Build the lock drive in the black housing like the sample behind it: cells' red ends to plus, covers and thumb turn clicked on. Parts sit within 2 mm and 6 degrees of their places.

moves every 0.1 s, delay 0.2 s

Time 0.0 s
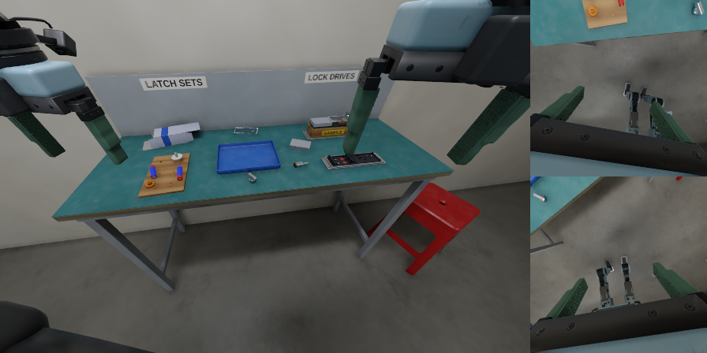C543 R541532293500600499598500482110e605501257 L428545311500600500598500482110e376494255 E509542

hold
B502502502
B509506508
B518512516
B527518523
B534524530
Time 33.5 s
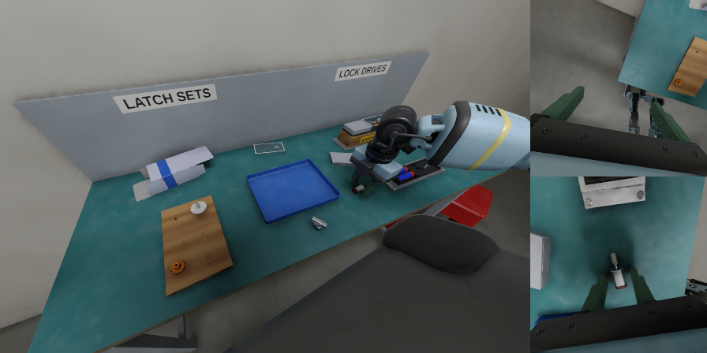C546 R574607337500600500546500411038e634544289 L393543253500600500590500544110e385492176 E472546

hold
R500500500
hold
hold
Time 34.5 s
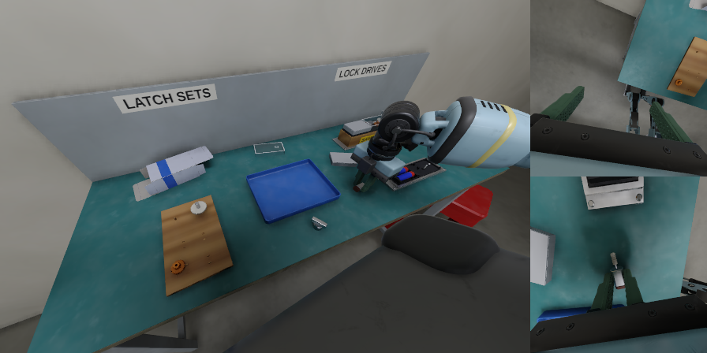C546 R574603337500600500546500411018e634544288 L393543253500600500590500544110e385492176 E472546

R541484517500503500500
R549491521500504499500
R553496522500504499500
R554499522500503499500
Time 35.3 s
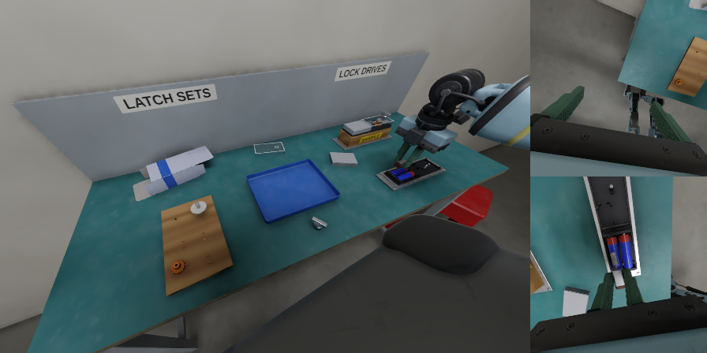C546 R608592352501600500538500408018e638542280 L393543253500600500590500544110e385492176 E472546

R528509513
R519512508
R511512504
R505507502
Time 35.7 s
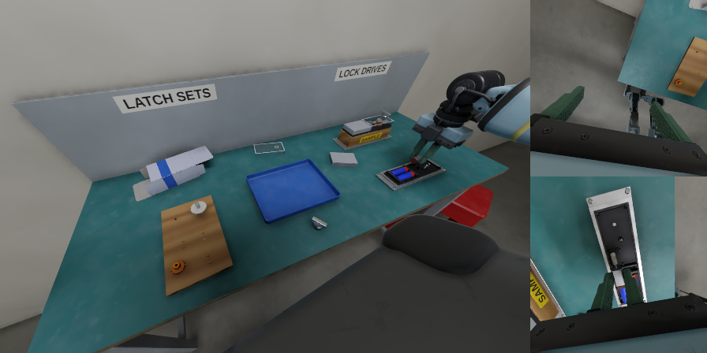C546 R625595358500600500536500407018e638542282 L393543253500600500590500544110e385492176 E472546

hold
hold
R500503502
R500506503
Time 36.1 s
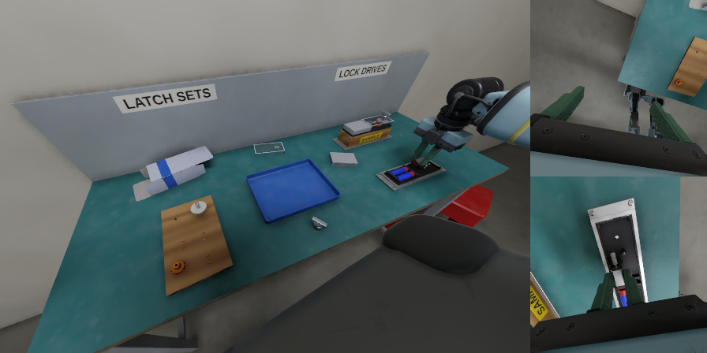C546 R628598360500600500536500407018e637542282 L393543253500600500590500544110e385492176 E472546

R499508502
R500509501
R500509500
R500508500
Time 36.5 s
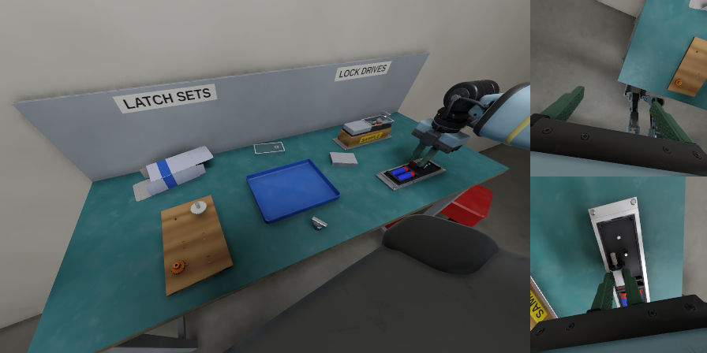C546 R628600360500600500536500407018e637542283 L393543253500600500590500544110e385492176 E472546

hold
R500502500
hold
hold
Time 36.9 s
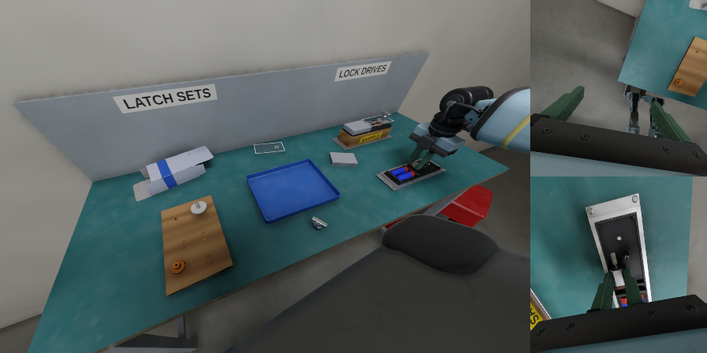C546 R628603361500600500536500407018e637543284 L393543253500600500590500544110e385492176 E472546

R500505500
R500509500
R500512500
R500515500
R500515500
hold
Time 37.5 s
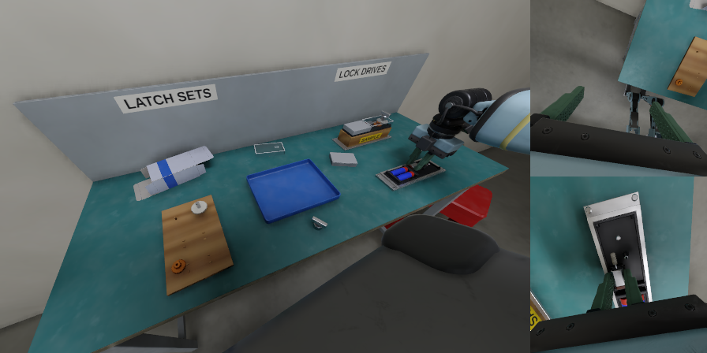C546 R628604361500600501535501406019e637543284 L393544253500600500590500544110e385492177 E472546

hold
R500508500
R500502500499499499510
R500501500499500500507
hold
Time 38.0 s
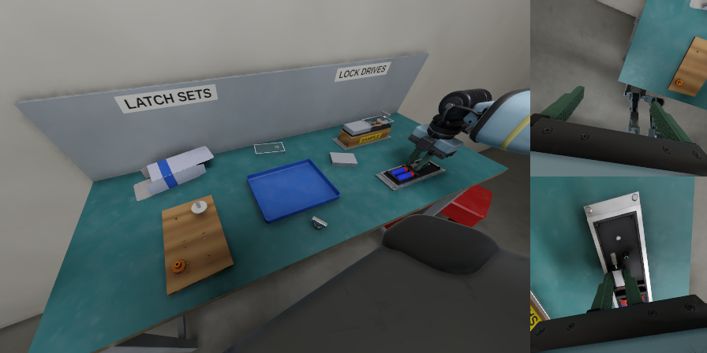C546 R628604361501600501535501407018e637543284 L393544253500600500590500544110e385492177 E472546

R500501500500500500500
R499499500
R499490500
R496480499
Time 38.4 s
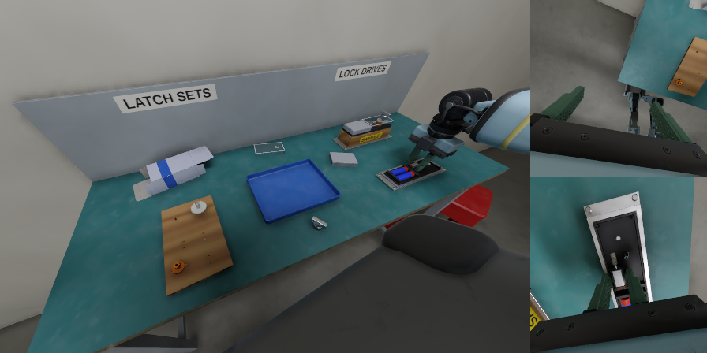C546 R628604360501600501536500407025e637542283 L393543253500600500590500544110e385492176 E472546

R483478494500499500500
R468481489500499500503
R454487485500499500500
R445492482500499500500
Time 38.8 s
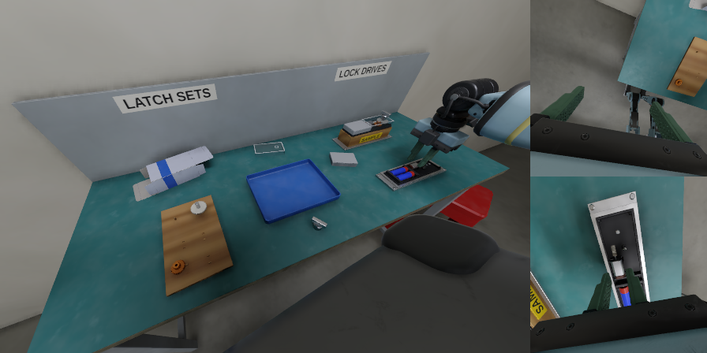C546 R624598359501600500536500407025e637542282 L393543253500600500590500544110e385492176 E472546

R440496480
R438498480500498500500
R437500479
R437500478499498501500
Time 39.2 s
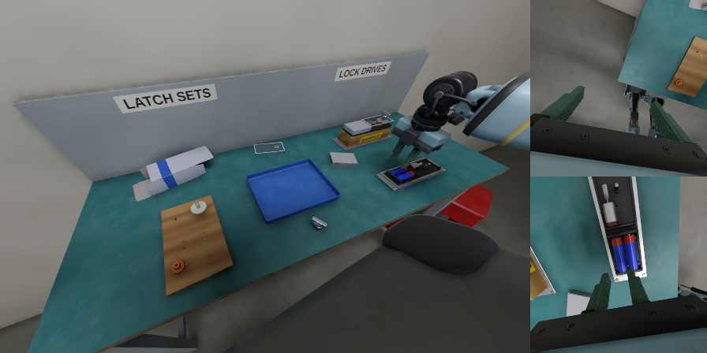C546 R605593353501600501537500407028e637541283 L393543253500600500590500544110e385492176 E472546

R438500478499498501500
R438501478500497501500
R437501477e475507532
R438500476499498501500e471504533
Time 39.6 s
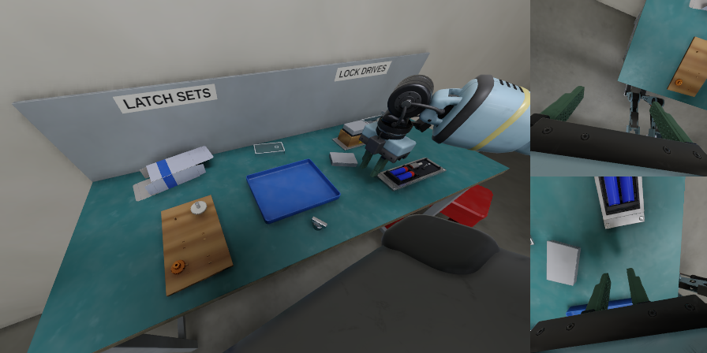C546 R574593343501600501540500409028e632544291 L393543253500600500590500544110e385492176 E472546

R438499476499497501500e465505535
R439500475e459507535
R439500474500498500500e452507535
R439500474500497501500e448506532
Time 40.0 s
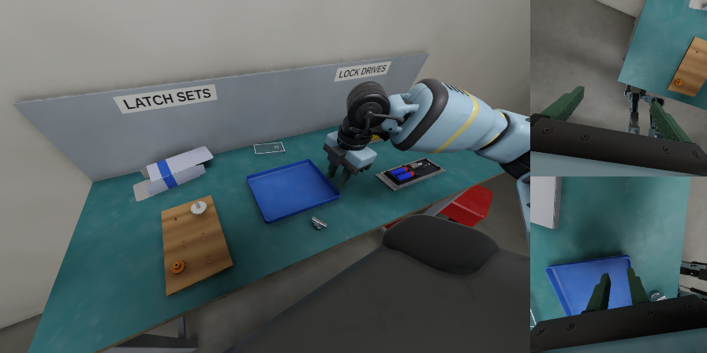C546 R547593332500600500544500410028e619547306 L393543253500600500590500544110e385492176 E472546

R440501473e444506528
R441499472500498500500e440504524
R442500470500497500500e436504519
R441500469e434504514
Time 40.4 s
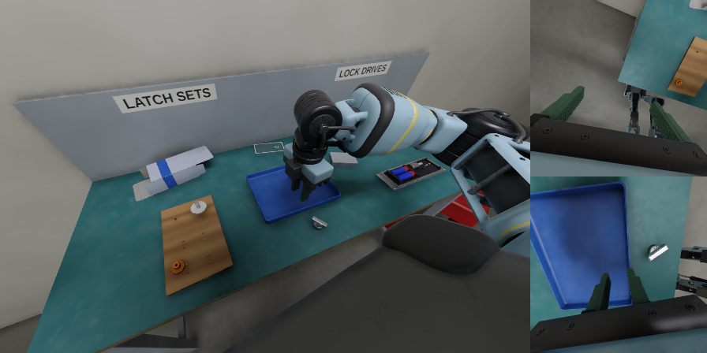C546 R520593321500600500547500412028e597550321 L393543253500600500590500544110e385492176 E472546

R442500468500498501500e436502509
R444500466500498501500e434500502
R444500465500498500500e433501496
R444500465500498501500e436499491
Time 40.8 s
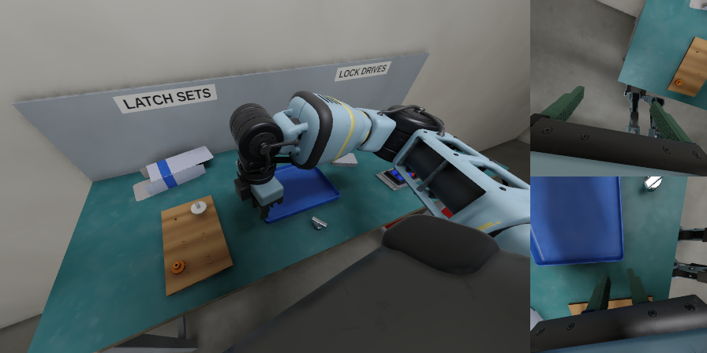C546 R494593308501600500550500413028e568551328 L393543253500600499590500544110e385492176 E472546

R447501466500498501500
R452502469
R459503473
R466504478
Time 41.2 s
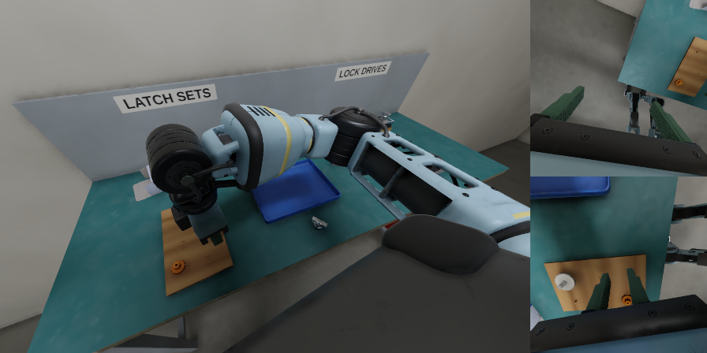C546 R470593293501600500552500415028e540550325 L393543253500600499590500544110e385492176 E472546

R475505485
R483506491
R491504496
hold
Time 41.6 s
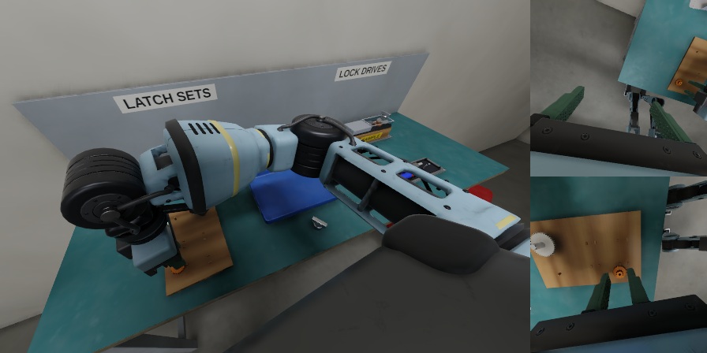C546 R456594284501600500553500415028e523550318 L393543253500600500590500544110e385492176 E472546

R500500500500499500500
hold
hold
R501509499
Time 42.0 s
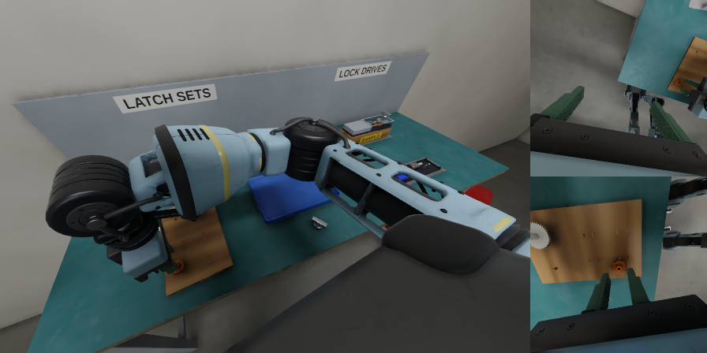C546 R453596282500600500553500415028e521551317 L393543253500600500590500544110e385492176 E472546

R502518499
R502520500
R500516501
R500509500
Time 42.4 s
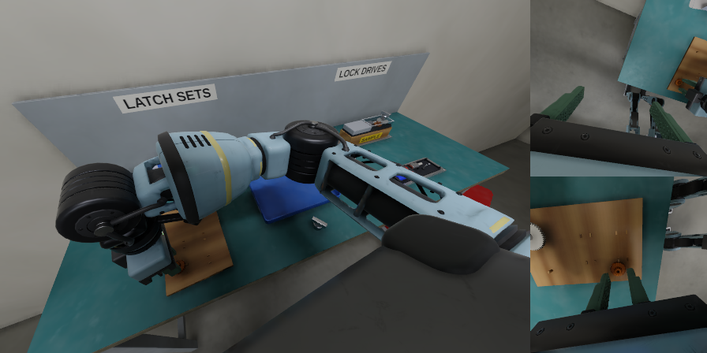C546 R453600282501600500553500415028e521553317 L393543253500600500590500544110e385492176 E472546

R500503500
hold
R500500500500500500479
hold
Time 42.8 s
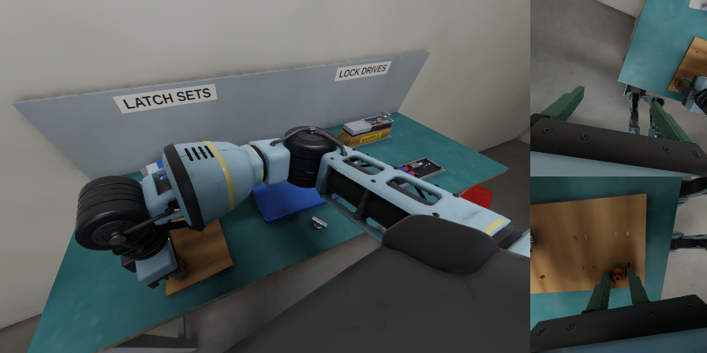C546 R453604282500600500553500415028e522555317 L393543253500600500590500544110e385492176 E472546

hold
hold
hold
hold
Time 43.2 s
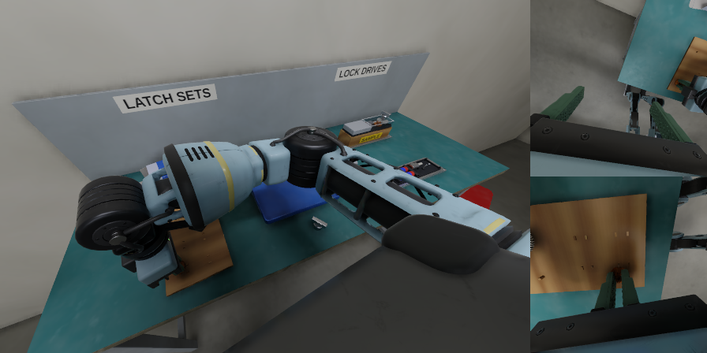C546 R453604282500600500553500415011e522555317 L393543253500600500590500544110e385492176 E472546

R500489500
R502479501
R511475506500502500500
R522476513500504500500
R536482522500507500500e538481520
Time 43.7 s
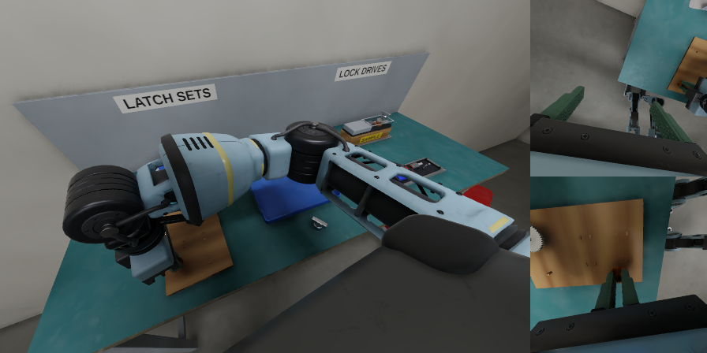C546 R454598282500600500553500415011e522553317 L393543253500600500590500544110e385492176 E472546

R547489529499509500500e551481522
R553494532499511500500e561491520
R556498533500512500500
R557500533500513499500
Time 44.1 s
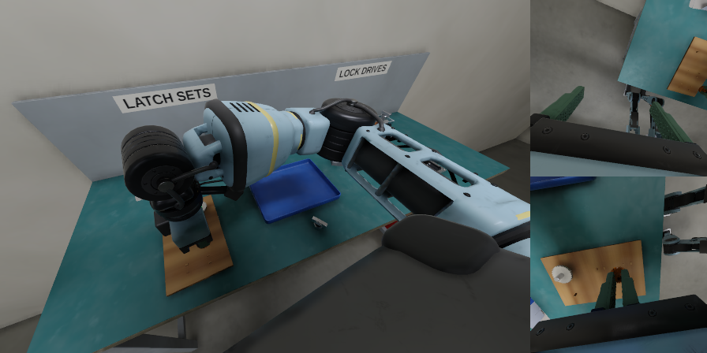C546 R468591291500600500545500411011e538546325 L393543253500600500590500544110e385492176 E472546

R556500532500513499500
R556500531500514499500
R557500531500515499500
R558500530500515500500
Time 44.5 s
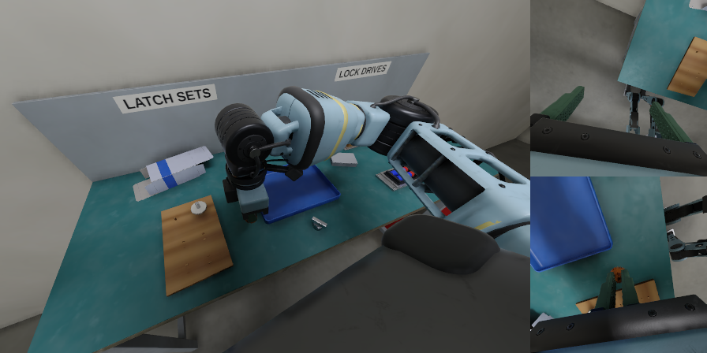C546 R496591307500600500524500403011e566546328 L393544253500600500590500544110e385492176 E472546

R558501529500515500500e565497480
R558501528500516499500e560495476
R558500527500516499500e555496472
R559500526500516500500e553497467
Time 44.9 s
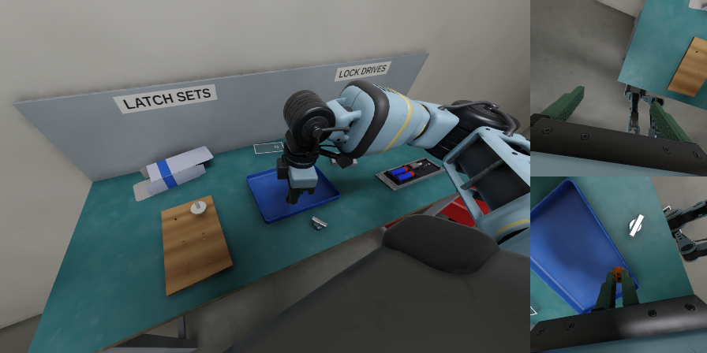C546 R521591319500600500501500400011e595547322 L393544253500600500590500544110e385492176 E472546

R560500525500516500500
R561500524500516499500
R560500524500516499500
R560500523500516500500
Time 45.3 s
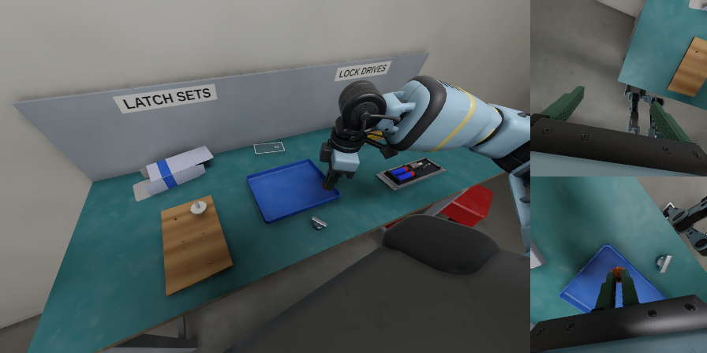C546 R548591330500600500477500403011e618545307 L393543253500600500590500544110e385492176 E472546

R561499522501516500500
R562500521501515499500
R561501520500514499500
R561501519499514500500
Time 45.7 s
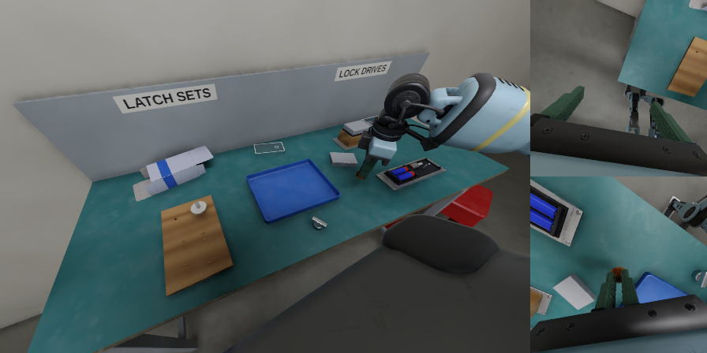C546 R575591340500600500454500411011e632543291 L393543253500600500590500544110e385492176 E472546

R561500519499513500500
R561500519500512500500
R561501519501512500500
R558503518501511499500
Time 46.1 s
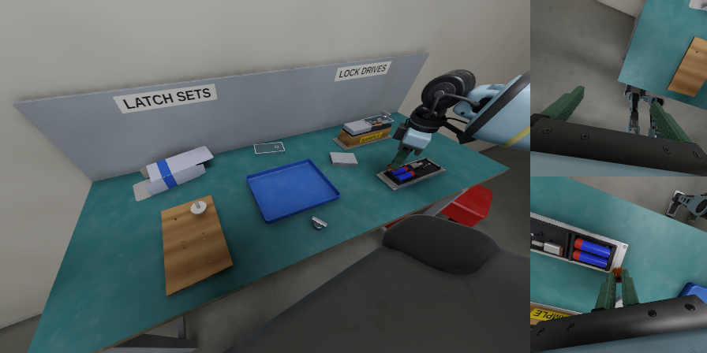C546 R602591348499600499437498423011e638541281 L393543253500600500590500544110e385492176 E472546

R553504517500509499500e500503502
R544505515500506499500e498505505
R535507512500503499500
R524510509
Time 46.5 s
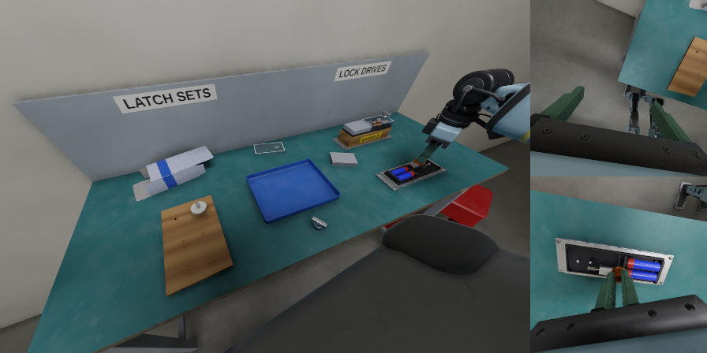C546 R626593356499600499425499433011e639541279 L393543253500600500590500544110e385492176 E472546

R515511506
R507507503
hold
R500500500
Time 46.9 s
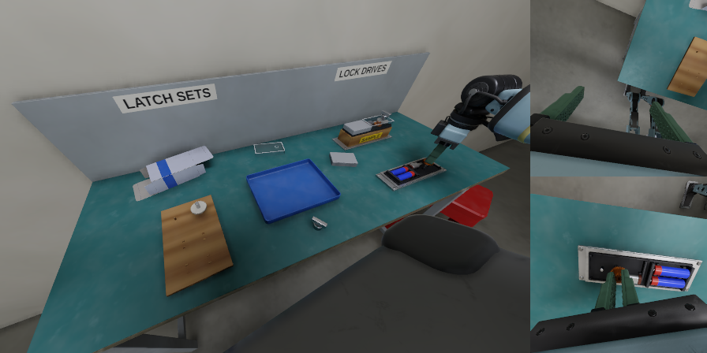C546 R636597359500600499424499434011e638542281 L393543253500600500590500544110e385492176 E472546

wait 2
R501501500500501500500
R502501500
R501502500
R500504500
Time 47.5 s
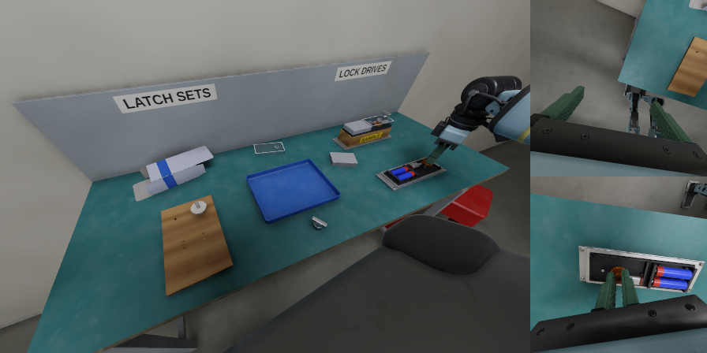C546 R637597359500600499424499435011e638542282 L393543253500600500590500544110e385492176 E472546

R500505500
R500505500
hold
hold
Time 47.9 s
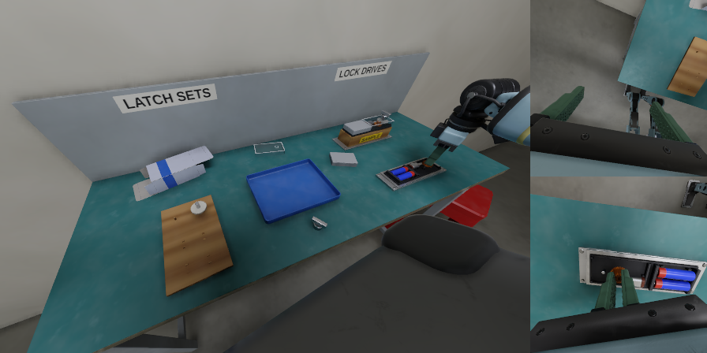C546 R637598359500600499424500435011e638542282 L393543253500600500590500544110e385492176 E472546

R500498501
R500494502
R500494502
hold
